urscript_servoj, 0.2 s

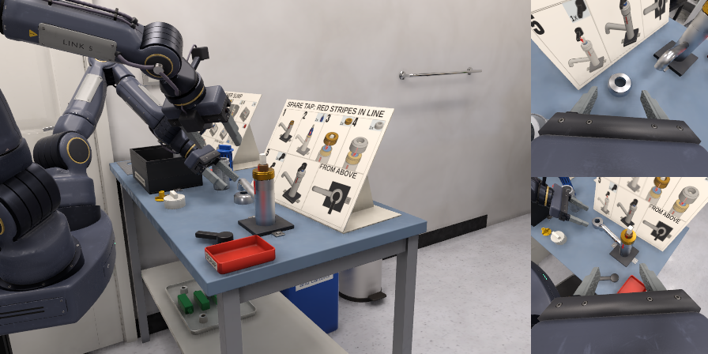R joints 36 -6 34 111 22 50 105, 425 -168 232, 43 50 -75, 83 -55 10, 72. L joints 51 32 56 128 52 -14 76, 487 152 57, 65 -40 -65, -52 -85 0, 79. Torso joints 462. Base. Camera 320 -995 377, 23 94 -26, 97 -24 -4
servoj([0.6225, -0.1115, 0.5927, 1.9420, 0.3774, 0.8766, 1.8343]) # right
rq_move(88) # right
servoj([0.8927, 0.5628, 0.9779, 2.2315, 0.9090, -0.2496, 1.3260]) # left
rq_move(73) # left
set_torso([0.462])
set_base([0.000, 0.000, 0.0000])

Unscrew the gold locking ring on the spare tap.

servoj([0.5581, 0.0604, 0.7407, 1.7996, 0.0145, 0.9429, 2.1570]) # right
servoj([0.8925, 0.5628, 0.9772, 2.2311, 0.9093, -0.2484, 1.3254]) # left
set_base([0.000, 0.000, -0.0003])
